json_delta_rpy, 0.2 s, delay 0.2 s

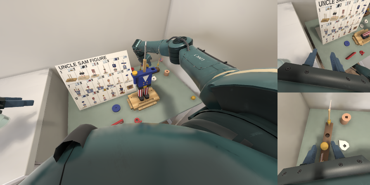R 647 -420 120, 15 -50 -85, -96 -29 0, 48. L 466 253 283, 44 -37 -82, -65 -76 0, 45. Base. Head -29 52. Camera 95 -36 573, 54 -30 -78, -48 -88 0

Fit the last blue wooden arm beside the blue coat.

{"right": {"position": {"x": 0.1, "y": -1.0, "z": -2.8}}}
